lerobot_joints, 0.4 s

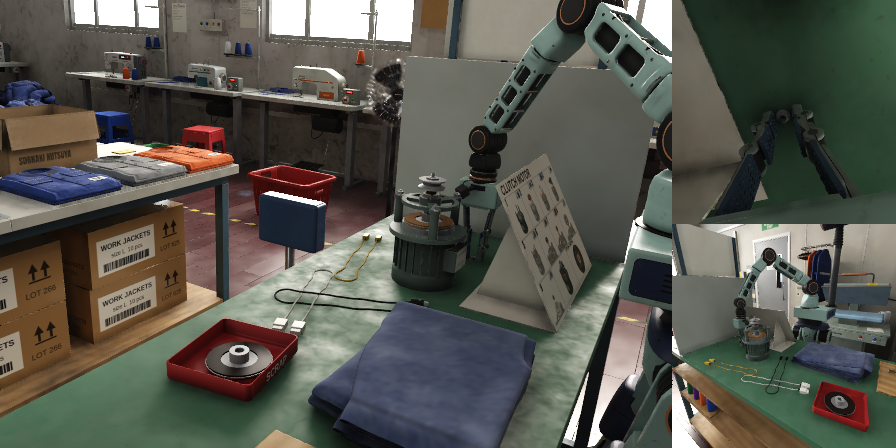R joints 42 53 9 96 -13 32 -114, 455 -299 23, 0 0 -100, 100 -1 0, 23. Torso joints 439. Base. Camera 64 1067 520, 48 -82 -31, -86 -51 5
{"j1.pos": 41.7, "j2.pos": 53.3, "j3.pos": 8.8, "j4.pos": 95.7, "j5.pos": -13.5, "j6.pos": 32.0, "j7.pos": -114.5, "grip.pos": 17, "t1.pos": 439.3, "forward.pos": 0.0, "left.pos": 0.0, "turn_left.pos": 0.0}

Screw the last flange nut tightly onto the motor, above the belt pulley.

{"j1.pos": 41.7, "j2.pos": 53.3, "j3.pos": 8.8, "j4.pos": 95.7, "j5.pos": -13.5, "j6.pos": 32.1, "j7.pos": -114.5, "grip.pos": 1, "t1.pos": 439.3, "forward.pos": 0.0, "left.pos": 0.2, "turn_left.pos": 0.0}
